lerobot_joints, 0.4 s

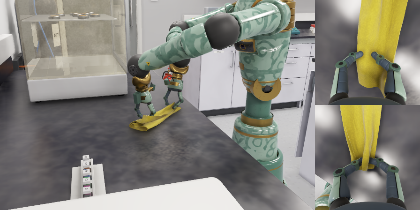R joints 79 7 -104 97 59 -60 132, 345 117 9, 19 29 -94, 83 -55 0, 4, tips 0 -10 93, 0 6 92. L joints 89 47 -111 80 102 -65 -5, 430 225 11, -9 -15 -98, -83 55 0, 13, tips 0 12 96, 0 -12 96. Torso joints 399. Camera 397 1079 355, 0 -94 -33, -100 0 0
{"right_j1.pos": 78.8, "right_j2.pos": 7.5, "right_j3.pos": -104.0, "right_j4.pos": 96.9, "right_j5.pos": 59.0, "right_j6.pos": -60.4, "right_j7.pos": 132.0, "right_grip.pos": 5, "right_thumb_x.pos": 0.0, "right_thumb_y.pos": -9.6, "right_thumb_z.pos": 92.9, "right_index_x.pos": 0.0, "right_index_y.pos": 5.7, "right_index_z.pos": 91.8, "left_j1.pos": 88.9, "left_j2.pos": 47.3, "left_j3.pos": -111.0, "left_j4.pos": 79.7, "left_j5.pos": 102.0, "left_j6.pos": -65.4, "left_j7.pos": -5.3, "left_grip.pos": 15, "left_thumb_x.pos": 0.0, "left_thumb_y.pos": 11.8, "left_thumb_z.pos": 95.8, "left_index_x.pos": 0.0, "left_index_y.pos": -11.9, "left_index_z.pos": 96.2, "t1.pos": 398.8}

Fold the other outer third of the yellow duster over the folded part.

{"right_j1.pos": 78.8, "right_j2.pos": 7.5, "right_j3.pos": -104.0, "right_j4.pos": 96.7, "right_j5.pos": 59.2, "right_j6.pos": -60.5, "right_j7.pos": 131.8, "right_grip.pos": 6, "right_thumb_x.pos": 0.0, "right_thumb_y.pos": -8.7, "right_thumb_z.pos": 94.1, "right_index_x.pos": 0.0, "right_index_y.pos": 7.7, "right_index_z.pos": 95.1, "left_j1.pos": 88.6, "left_j2.pos": 47.4, "left_j3.pos": -111.1, "left_j4.pos": 79.3, "left_j5.pos": 101.9, "left_j6.pos": -65.4, "left_j7.pos": -5.7, "left_grip.pos": 28, "left_thumb_x.pos": 0.0, "left_thumb_y.pos": 20.1, "left_thumb_z.pos": 97.4, "left_index_x.pos": 0.0, "left_index_y.pos": -17.6, "left_index_z.pos": 97.8, "t1.pos": 398.4}
